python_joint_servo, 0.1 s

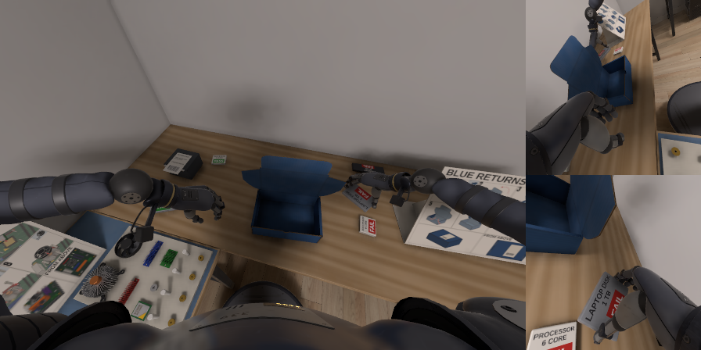R joints 34 77 -58 98 93 -34 -30, 479 -385 75, 1 -1 -100, 79 62 0, 96, tips 15 -13 123, 21 105 124, 4 105 125, -12 105 121, -28 98 106. L joints 93 71 -116 136 80 -37 -9, 346 159 172, 0 0 -100, -29 96 0, 30, tips 15 -24 124, 21 -69 125, 4 -70 125, -13 -70 122, -27 -72 109. Torso joints 760. Base. Head -1 52. Camera 125 -2 664, 61 -1 -79, -1 -100 0
right.servo_j([0.589, 1.339, -1.019, 1.708, 1.624, -0.592, -0.518])
right.gripper.move(0.096)
right.move_thumb(0.015, -0.013, 0.123)
right.move_index(0.021, 0.105, 0.124)
right.move_middle(0.004, 0.105, 0.125)
right.move_ring(-0.012, 0.105, 0.121)
right.move_little(-0.028, 0.098, 0.106)
left.servo_j([1.627, 1.232, -2.017, 2.367, 1.400, -0.640, -0.166])
left.gripper.move(0.030)
left.move_thumb(0.015, -0.024, 0.124)
left.move_index(0.021, -0.069, 0.125)
left.move_middle(0.004, -0.070, 0.125)
left.move_ring(-0.013, -0.070, 0.122)
left.move_little(-0.027, -0.072, 0.109)
torso.move(0.760)
base.move(0.000, 0.000, 0.000)
head.move(-0.010, 0.911)

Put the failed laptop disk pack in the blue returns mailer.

right.servo_j([0.512, 1.490, -1.043, 1.908, 1.548, -0.477, -0.357])
right.gripper.move(0.089)
right.move_thumb(0.014, 0.014, 0.128)
right.move_index(0.020, 0.092, 0.127)
right.move_middle(0.004, 0.098, 0.126)
right.move_ring(-0.012, 0.100, 0.122)
left.gripper.move(0.031)
left.move_index(0.021, -0.070, 0.126)
left.move_ring(-0.013, -0.071, 0.122)
left.move_little(-0.028, -0.072, 0.109)
head.move(-0.009, 0.911)
